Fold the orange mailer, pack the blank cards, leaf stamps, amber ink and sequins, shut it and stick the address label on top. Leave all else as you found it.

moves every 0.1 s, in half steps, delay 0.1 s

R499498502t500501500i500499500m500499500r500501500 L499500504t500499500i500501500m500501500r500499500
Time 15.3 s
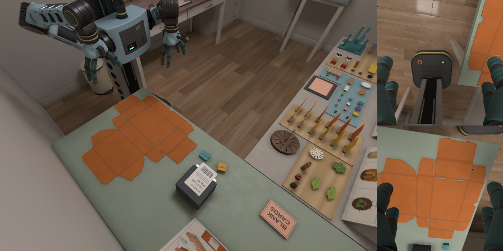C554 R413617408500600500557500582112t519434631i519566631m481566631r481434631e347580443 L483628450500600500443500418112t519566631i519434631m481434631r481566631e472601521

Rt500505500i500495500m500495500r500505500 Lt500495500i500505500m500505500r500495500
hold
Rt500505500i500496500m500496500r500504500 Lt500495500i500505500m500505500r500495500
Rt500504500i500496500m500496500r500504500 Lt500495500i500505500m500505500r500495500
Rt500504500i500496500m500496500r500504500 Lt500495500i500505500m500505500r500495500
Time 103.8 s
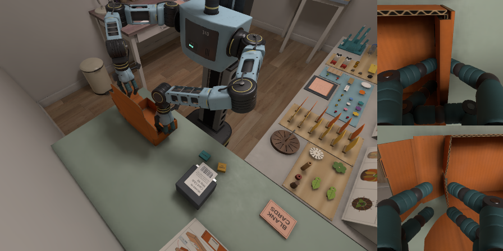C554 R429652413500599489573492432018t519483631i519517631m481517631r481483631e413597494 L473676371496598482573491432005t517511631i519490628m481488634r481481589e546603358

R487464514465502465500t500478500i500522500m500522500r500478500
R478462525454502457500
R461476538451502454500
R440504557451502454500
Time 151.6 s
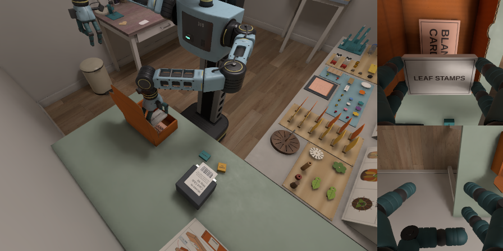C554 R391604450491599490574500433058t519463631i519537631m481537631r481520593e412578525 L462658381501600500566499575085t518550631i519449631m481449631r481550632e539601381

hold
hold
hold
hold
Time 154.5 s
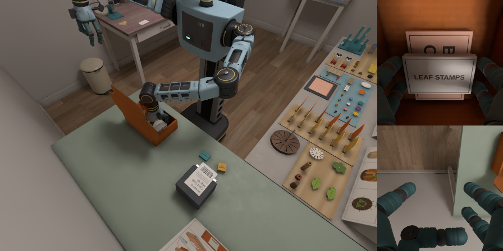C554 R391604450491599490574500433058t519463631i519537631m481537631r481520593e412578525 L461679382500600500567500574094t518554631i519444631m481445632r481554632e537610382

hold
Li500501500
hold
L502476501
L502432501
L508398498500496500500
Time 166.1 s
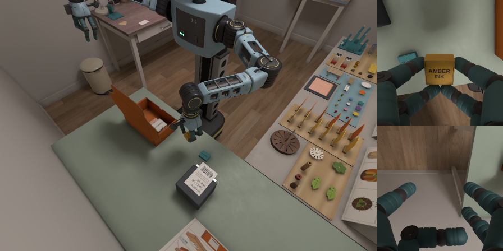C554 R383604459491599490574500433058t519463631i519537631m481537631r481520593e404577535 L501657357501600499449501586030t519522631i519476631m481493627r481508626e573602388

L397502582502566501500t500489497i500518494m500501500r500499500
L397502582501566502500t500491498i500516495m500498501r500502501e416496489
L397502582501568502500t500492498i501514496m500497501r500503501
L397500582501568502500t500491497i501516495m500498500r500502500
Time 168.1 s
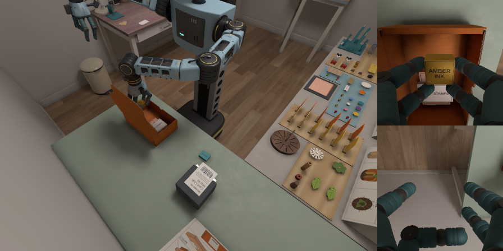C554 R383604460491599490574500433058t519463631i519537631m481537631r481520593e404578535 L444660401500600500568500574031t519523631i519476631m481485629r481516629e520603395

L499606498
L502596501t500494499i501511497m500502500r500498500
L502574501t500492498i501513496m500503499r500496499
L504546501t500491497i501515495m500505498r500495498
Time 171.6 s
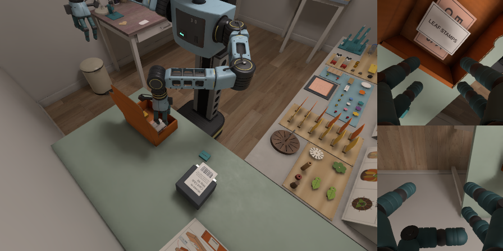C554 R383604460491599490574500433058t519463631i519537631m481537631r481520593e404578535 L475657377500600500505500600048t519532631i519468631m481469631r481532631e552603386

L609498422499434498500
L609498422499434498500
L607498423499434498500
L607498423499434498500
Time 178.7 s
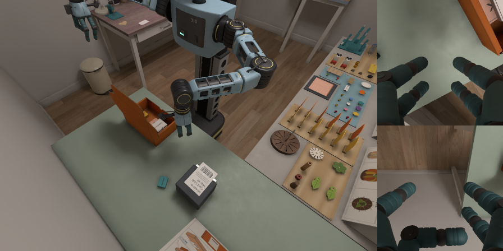C554 R383604459491599490574500433058t519463631i519537631m481537631r481520593e404577535 L496657360500600500481500598030t519523631i519477631m481477631r481523631e568602387

L501494512t500510500i500490500m500490500r500510500
L504482534t500517500i500483500m500483500r500517500
L505472561
L507470579
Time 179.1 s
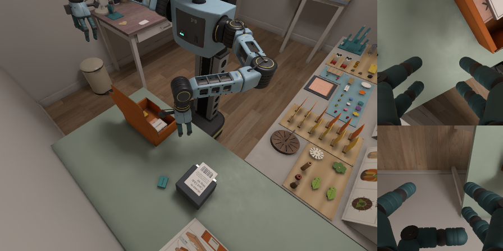C554 R383604459491599490574500433058t519463631i519537631m481537631r481520593e404577535 L496655363500600499481501598052t519535631i519467631m481467631r481533631e568601387

L506476577
L504486551
L503494524
hold
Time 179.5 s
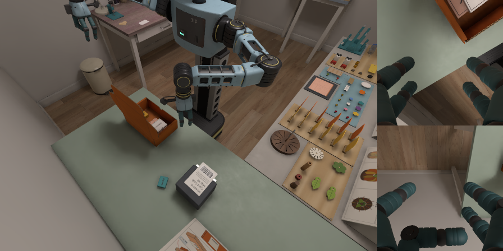C554 R383604460491599490574500433058t519463631i519537631m481537631r481520593e404577535 L496652375500600499481501598063t519540631i519461631m481460631r481540631e572601388

hold
L502498501
hold
hold
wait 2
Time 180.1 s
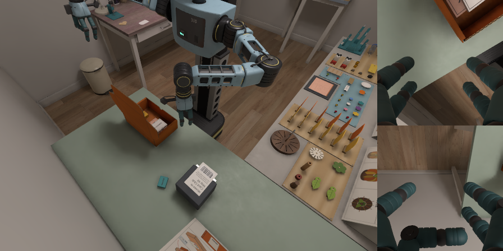C554 R383604460491599490574500433058t519463631i519537631m481537631r481520593e404577535 L497652375500600500481501598063t519540631i519461631m481460631r481540631e572600388

L501498502 B501502500
B507508500
L502498499 B517517500
B527527500
B535536500
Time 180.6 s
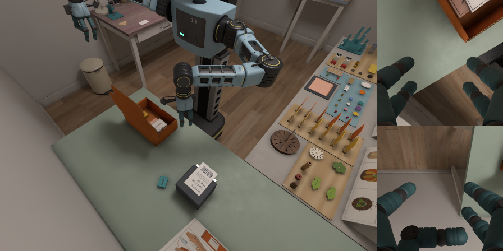C554 R383604457491599489574500433058t519463631i519537631m481537631r481520593e404577530 L497650372500600499481501598063t519540631i519461631m481460631r481540631e572600383

B541542500
B544545500
B543545500
B540542499
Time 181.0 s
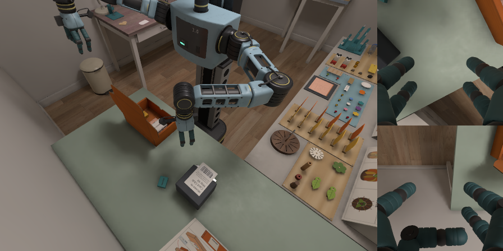C554 R384604431491599490574500433058t519463631i519537631m481537631r481520593e405577507 L498652346501600500481500598063t519540631i519461631m481460631r481540631e573600360

B535536499
B527528500
B518518500
B508508500
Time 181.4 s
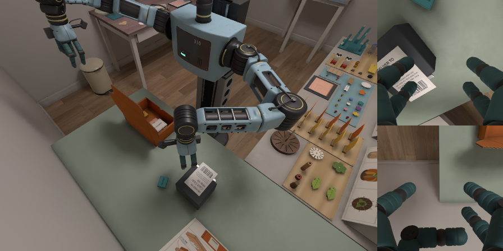C554 R386604409490599490574500432058t519463631i519537631m481537631r481520593e406577486 L499652324500600500481500598063t519540631i519460631m481460631r481540631e575600338

hold
hold
hold
hold
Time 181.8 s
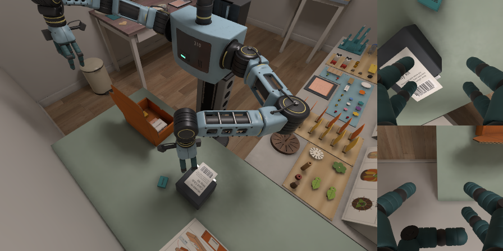C554 R386604408491599490574500432058t519463631i519537631m481537631r481520593e406578483 L499651323500600499481501598064t519540631i519460631m481460631r481540631e575600336

hold
hold
hold
hold
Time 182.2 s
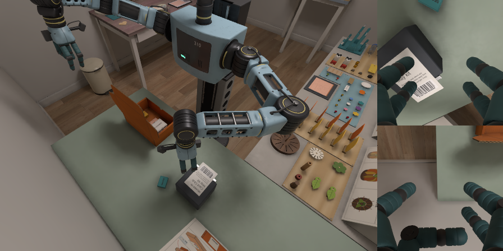C554 R386604407491599490574500432058t519463631i519537631m481537631r481520593e406577483 L499652322501600500481500598064t519540631i519460631m481460631r481540631e574600336

L466506489500516500500
L430514475500532500500
L404522465500546500500
L400524465500548500500
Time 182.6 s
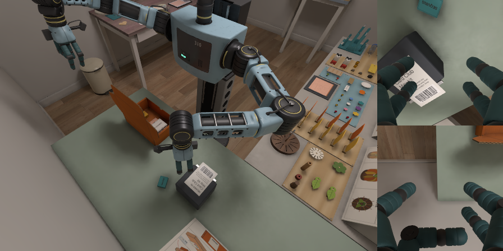C554 R386604408490599490574500432058t519463631i519537631m481537631r481520593e406577483 L494652321501600500489500599064t519540631i519460631m481460631r481540631e569601334

L406534469499546502500
R503498503 L419546474499540502500
L447570484499526502500
L474584491
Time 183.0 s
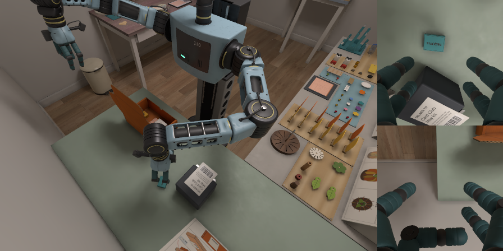C554 R385604407491599490574500432058t519463631i519537631m481537631r481520593e406577483 L477658315501600501516499599064t519540631i519460631m481460631r481540631e552603334

L493568498
L500536500
hold
hold
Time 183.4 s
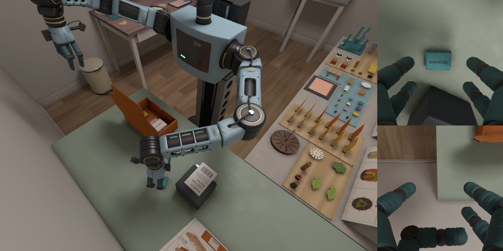C554 R385604407491599490574500432058t519463631i519537631m481537631r481520593e406577483 L474670313501600500522499598064t519540631i519460631m481460631r481540631e547608334

hold
L504530501498502501500
L504560499
L504572499
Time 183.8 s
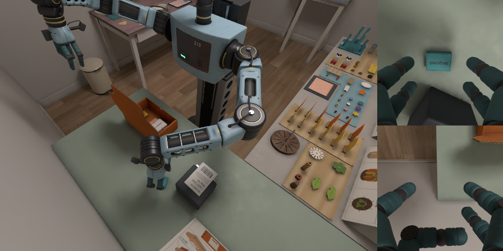C554 R385604408491599490574500432058t519463631i519537631m481537631r481520593e406577483 L474671313500600500522500598064t519540631i519460631m481460631r481540631e547608334

L502558499
L502534501
hold
hold
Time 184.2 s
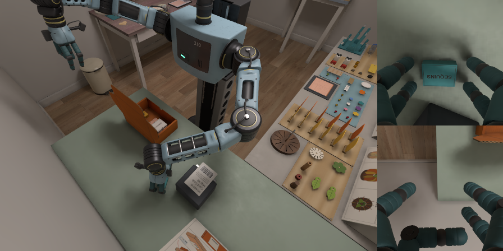C554 R385604407491599490574500432058t519463631i519537631m481537631r481520593e406577483 L474682313500600500522500597064t519540631i519460631m481460631r481540631e546613335

hold
hold
Lt500488500i500512500m500512500r500488500
hold
Lt500488500i500512500m500512500r500488500
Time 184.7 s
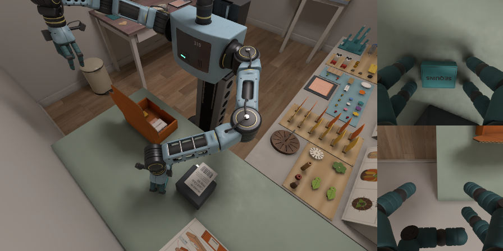C554 R385604407491599490574500432058t519463631i519537631m481537631r481520593e406577483 L474683313500600499522501597060t519538631i519462631m481462631r481538631e547613335

Lt500498500i500502500m500502500r500498500
Lt500495499i500507499m500507499r500493499
Lt500491498i500514497m500514497r500486497
Lt500489497i500518495m500517495r500483495
hold
L501494502i500516496
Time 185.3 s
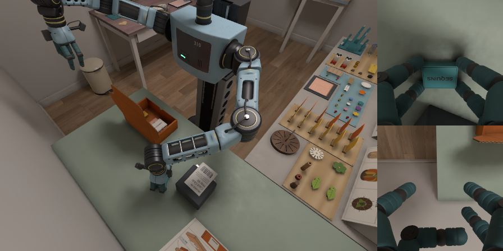C554 R385604407491599490574500432058t519463631i519537631m481537631r481520593e406577483 L474683313500600499522501597039t519527631i519472631m481472631r481528631e547613335

L501488502m500516496
L501472502i500515496
L502454501
L502436501
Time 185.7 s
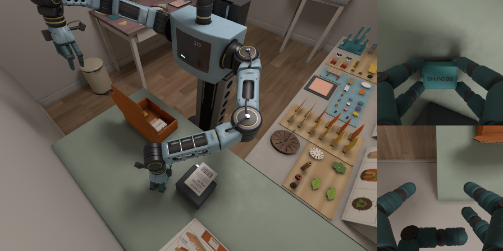C554 R385604407491599490574500432058t519463631i519537631m481537631r481520593e406577483 L474680313500600499522501597039t519527630i519472631m481472631r481528631e547612335

L502424501
L502432501
L502458501
hold
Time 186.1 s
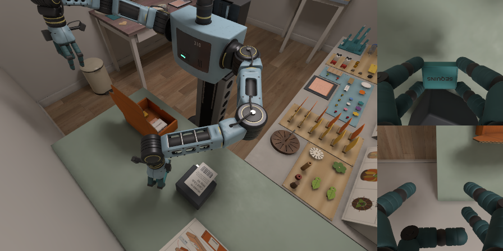C554 R386604407491599490574500432058t519463631i519537631m481537631r481520593e406577483 L474668313500600499522501597039t519527630i519472631m481472631r481528631e548607334

hold
hold
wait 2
L501500502
hold
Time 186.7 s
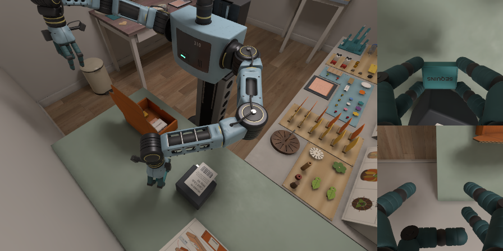C554 R386604407491599490574500432058t519463631i519537631m481537631r481520593e406577483 L474667313500600499522501597039t519527630i519472631m481472631r481528631e548607334

hold
L502500501
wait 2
L505456509
L509420522500502500500
L518416555500506500500e526462495
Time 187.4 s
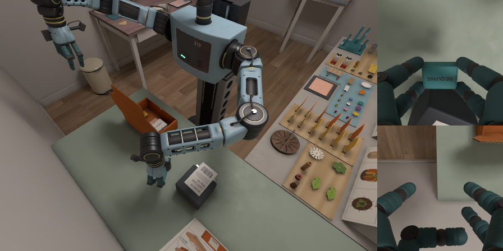C554 R385604407491599490574500432058t519463631i519537631m481537631r481520593e406577483 L474664314500600499523501597039t519527630i519472631m481472631r481528631e548606334

L528442590502510499500
L536468615502514499500
L538478622502514499500
L538482624502514499500
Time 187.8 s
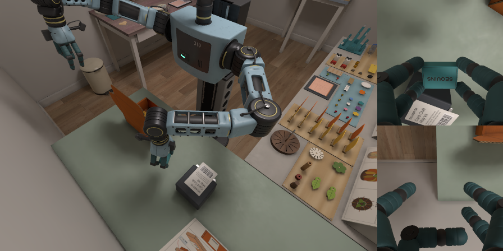C554 R386604408491599490574500432058t519463631i519537631m481537631r481520593e406578483 L479654329500600499529501596039t519527630i519472631m481472631r481528631e555601333

L539482626502514499500
L539482626502516499500
L539484626502516499500
L533486626504516499500
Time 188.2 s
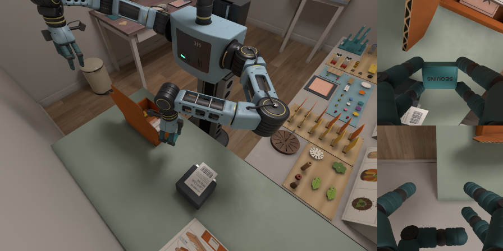C554 R386604407491599490574500432058t519463631i519537631m481537631r481520593e406578483 L485651351499600499537502593039t519527630i519472631m481472631r481528631e560600333

L520490625503516497500
L488502616503522497500e428492502
L453516601502528499500e396500509
L418528576502530499500e384508515
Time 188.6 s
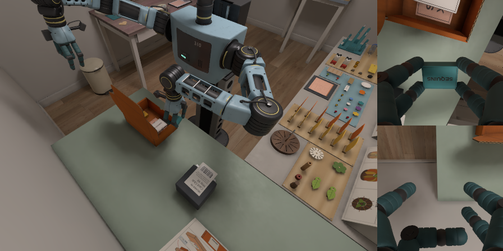C554 R386604407491599490574500432058t519463631i519537631m481537631r481520593e406578483 L487650371500600499548501588039t519527630i519472631m481472631r481528631e555600333

L396536551502530499500
L385540536502528501500
L388540529501526502500
L423528521501518502500
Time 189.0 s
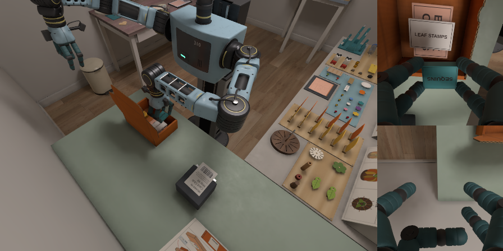C554 R385604407491599490574500432058t519463631i519537631m481537631r481520593e406577483 L469656381501600500563499578039t519527630i519472631m481472631r481528631e534601337

hold
L491504505501504504500
L502500499
hold
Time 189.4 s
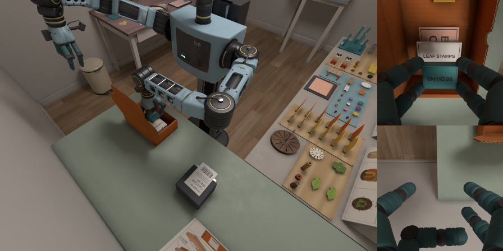C554 R385604408491599490574500432058t519463631i519537631m481537631r481520593e406577483 L461659383501600500567500574039t519527630i519472631m481472631r481528631e525603341

hold
hold
hold
L502528499
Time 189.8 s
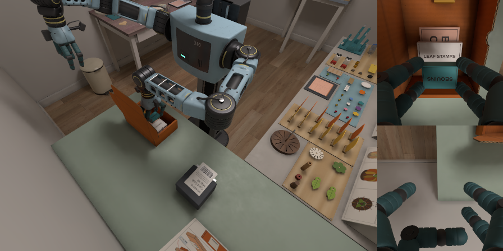C554 R385604408491599490574500432058t519463631i519537631m481537631r481520593e406577483 L461659382500600500568500574039t519527630i519472631m481472631r481528631e526603341

L504558499500498500500
L504578499
L504576499
L502562501
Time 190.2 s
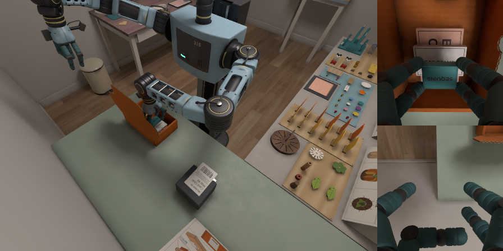C554 R385604408491599490574500432058t519463631i519537631m481537631r481520593e406577483 L461669382500600500567500574039t519527630i519472631m481472631r481528631e526607341

L502544501
L502524501
hold
hold
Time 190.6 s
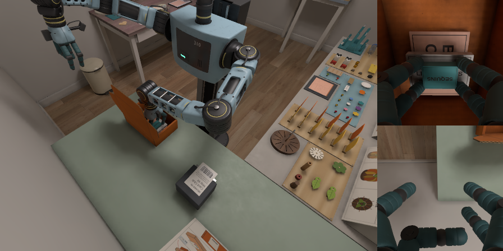C554 R385604408491599490574500432058t519463631i519537631m481537631r481520593e406577483 L461676382500600500567500574039t519527630i519472631m481472631r481528631e525611342

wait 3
L504500499
hold
hold
L502500499
hold
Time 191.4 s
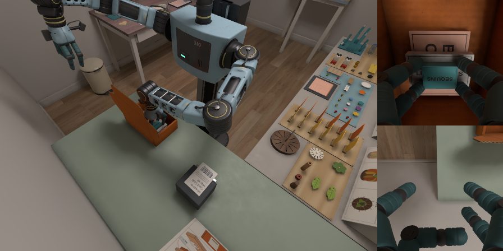C554 R385604408491599490574500432058t519463631i519537631m481537631r481520593e406577483 L461676382500600500567500574039t519527630i519472631m481472631r481528631e526611342

hold
Lt500493498i500512497m500512497r500488497
Lt500498499i500504499m500504499r500496499
Lt500501500i500499500m500499500r500501500
Lt500503500i500497500m500497500r500503500
Lt500505500i500495500m500495500r500505500
Lt500509500i500491500m500491500r500508500
Li500493500m500493500
Lt500504500m500496500r500504500
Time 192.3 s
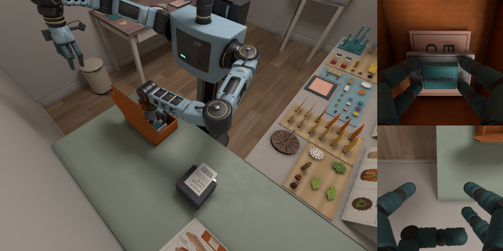C554 R385604408491599490574500432058t519463631i519537631m481537631r481520593e406577483 L461676382500600500567500574050t519533630i519467631m481467631r481533631e526611342

hold
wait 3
L502492499
L502454499
L504412501498498501500
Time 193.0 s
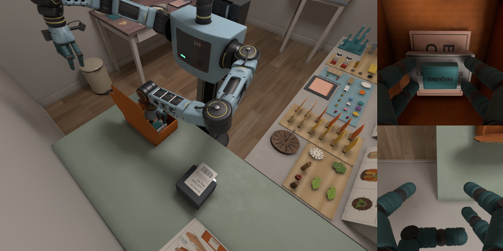C554 R385604408491599490574500432058t519463631i519537631m481537631r481520593e406577483 L461676382500600500567500574058t519537630i519463631m481463631r481537631e526611342

L509390502498490501500
L517396501500478500500
L525416501500460500500
L532434501502446499500
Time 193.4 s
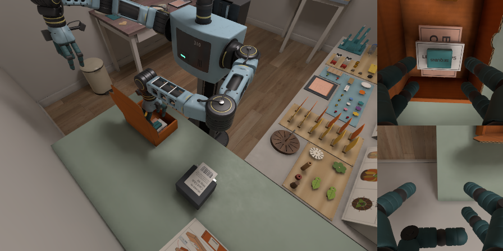C554 R385604408491599490574500432058t519463631i519537631m481537631r481520593e406577483 L462660382499600499563501578058t519537630i519463631m481463631r481537631e527604341

L534446503500436500500
L536450502500432500500
L536452502499432498500
L538452501501432498500e521470494
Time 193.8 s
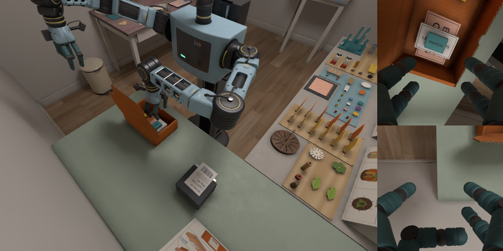C554 R385604408491599490574500432058t519463631i519537631m481537631r481520593e406577483 L467649382499600500531501595058t519537630i519463631m481463631r481537631e531600339

L535452500502432499500e525472493
L533452499500432500500
L530452495500432500500
L527454492500432500500
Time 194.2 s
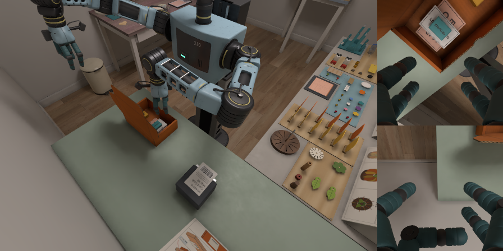C554 R385604408491599490574500432058t519463631i519537631m481537631r481520593e406577483 L473641382499600500490500599058t519537630i519463631m481463631r481537631e535595337

L521454487500434500500
L518454482499434498500
L512450476501434498500
L507448467500432500500
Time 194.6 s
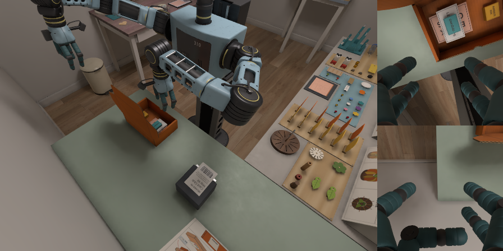C554 R385604408491599490574500432058t519463631i519537631m481537631r481520593e406577483 L477632380499600500451500587058t519537630i519463631m481463631r481537631e539591337

L498448459500432500500
L492450452500432500500
L487450450500432500500
L484450446500434500500e510462507
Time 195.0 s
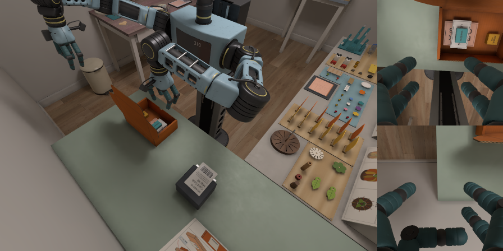C554 R385604408491599490574500432058t519463631i519537631m481537631r481520593e406577483 L477623373500600500419500559058t519537630i519463631m481463631r481537631e542586337

L484450444498434501500e510452512
L483450442498434501500e506454513
L483450442498432501500e500466513
L483452442498432501500e496462516
